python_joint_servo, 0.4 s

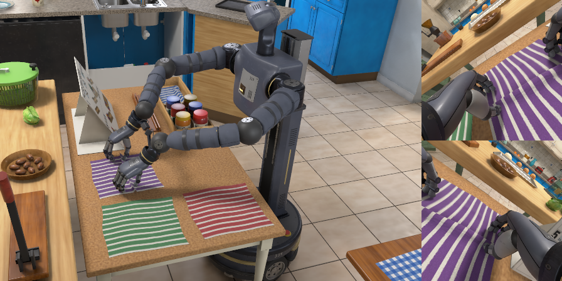R joints 85 10 -99 64 51 -60 79, 709 -5 16, 9 9 -99, 99 -14 7, 32, tips 15 25 124, 21 70 125, 4 75 125, -13 70 122, -28 72 109. L joints 87 31 -102 65 74 -39 39, 735 177 17, 6 -12 -99, -99 14 -7, 39, tips 15 -18 124, 21 -70 125, 4 -73 125, -12 -70 122, -28 -72 109. Torso joints 585. Base. Camera 1146 1466 1035, -43 -74 -52, -88 48 5
right.servo_j([1.492, 0.168, -1.723, 1.121, 0.887, -1.048, 1.384])
right.gripper.move(0.032)
right.move_thumb(0.015, 0.025, 0.124)
right.move_index(0.021, 0.070, 0.125)
right.move_middle(0.004, 0.075, 0.125)
right.move_ring(-0.013, 0.070, 0.122)
right.move_little(-0.028, 0.072, 0.109)
left.servo_j([1.525, 0.546, -1.776, 1.137, 1.293, -0.677, 0.677])
left.gripper.move(0.039)
left.move_thumb(0.015, -0.018, 0.124)
left.move_index(0.021, -0.070, 0.125)
left.move_middle(0.004, -0.073, 0.125)
left.move_ring(-0.012, -0.070, 0.122)
left.move_little(-0.028, -0.072, 0.109)
torso.move(0.585)
base.move(0.000, 0.000, 0.000)

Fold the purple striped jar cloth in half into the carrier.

right.servo_j([1.488, 0.165, -1.722, 1.108, 0.884, -1.039, 1.380])
right.gripper.move(0.030)
right.move_thumb(0.016, 0.026, 0.124)
right.move_index(0.021, 0.069, 0.126)
right.move_middle(0.005, 0.073, 0.125)
right.move_ring(-0.013, 0.067, 0.122)
right.move_little(-0.028, 0.069, 0.109)
left.servo_j([1.517, 0.536, -1.774, 1.115, 1.299, -0.669, 0.664])
left.gripper.move(0.014)
left.move_thumb(0.016, -0.039, 0.121)
left.move_index(0.021, -0.059, 0.124)
left.move_middle(0.004, -0.067, 0.124)
left.move_ring(-0.012, -0.064, 0.122)
left.move_little(-0.028, -0.066, 0.109)
